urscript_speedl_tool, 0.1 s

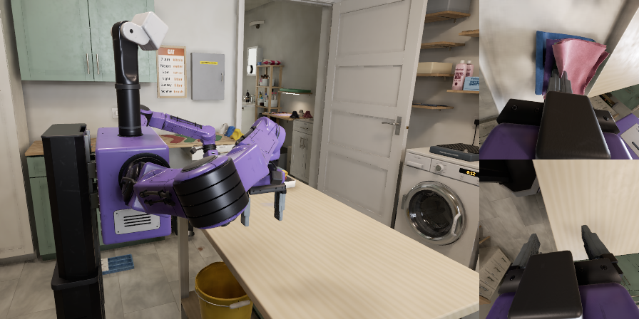R 65 345 774, 0 100 0, 91 0 40, 85. L -113 467 1503, 17 91 -39, 37 -42 -83, 4. Base. Camera 1357, 1 24 97, 100 -2 0

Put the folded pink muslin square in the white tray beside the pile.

speedl(in_tool([0.000, 0.000, 0.000, 0.00, 0.00, 0.00]), a=5) # right
rq_move(24) # right
speedl(in_tool([0.000, 0.032, -0.041, 0.26, -0.02, -0.01]), a=5) # left
rq_move(252) # left
set_base([0.000, 0.000, 0.00])
